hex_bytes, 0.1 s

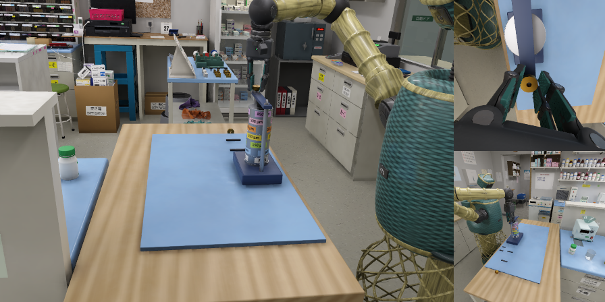R 111 283 1308, -1 100 0, -97 -1 24, 27. Base. Camera 581, 2 37 93, 100 -4 0

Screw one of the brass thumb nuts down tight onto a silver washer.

8038048017FD800A91D98800800800
